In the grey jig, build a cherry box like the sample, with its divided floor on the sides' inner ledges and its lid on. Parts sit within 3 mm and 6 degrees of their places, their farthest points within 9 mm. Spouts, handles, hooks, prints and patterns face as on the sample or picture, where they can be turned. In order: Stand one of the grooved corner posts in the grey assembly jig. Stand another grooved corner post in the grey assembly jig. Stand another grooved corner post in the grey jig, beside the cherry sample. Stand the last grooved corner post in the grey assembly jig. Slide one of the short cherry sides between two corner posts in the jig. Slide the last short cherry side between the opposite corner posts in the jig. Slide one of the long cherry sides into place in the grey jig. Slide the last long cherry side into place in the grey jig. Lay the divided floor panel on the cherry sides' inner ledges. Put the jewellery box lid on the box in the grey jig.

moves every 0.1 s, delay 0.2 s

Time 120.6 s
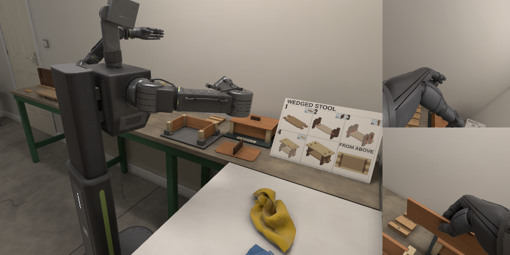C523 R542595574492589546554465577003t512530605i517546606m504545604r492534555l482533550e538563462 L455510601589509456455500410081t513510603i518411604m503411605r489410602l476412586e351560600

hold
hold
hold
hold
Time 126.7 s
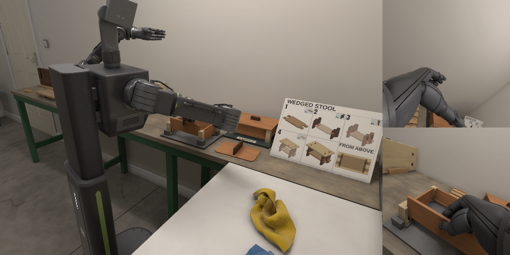C523 R490626570471591529550488586000t514532604i520545606m505544604r492534549l482533544e531582473 L455511602589509455455499411081t513510603i518411604m503411605r489410602l476412586e352560600

R498517500
R500518500t505539473r500501499l500501499
R500518499
R500517499
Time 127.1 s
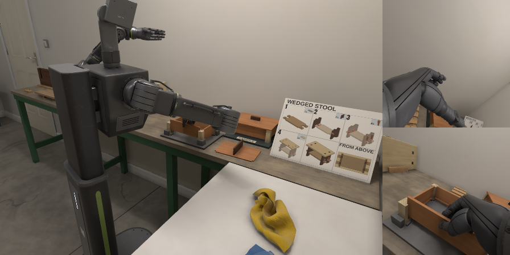C523 R489629570471591529550488586000t514532604i520546606m505544604r491535548l482534544e530584473 L455511602589509455455499411081t513510603i518411604m503411605r489410602l476412586e352560600

R499516499
R500512500
hold
R499507500
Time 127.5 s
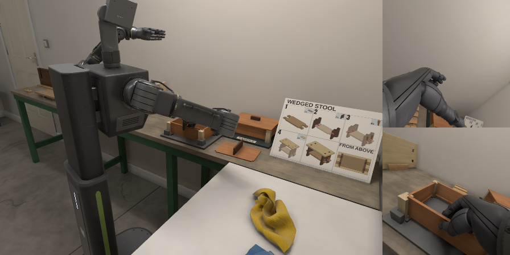C523 R490633570471591529550488586000t515532604i520546606m505544604r491535547l482535543e530586472 L455510602589509455455499411081t513510603i518411604m503411605r489410602l476412586e352560600

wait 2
R500502499t502522490i497487494m499491495
R500500499t499500500i500499500m500499500
R500499499t500499500i500501500m500501500
R499498499t500499500i499502500m500501500
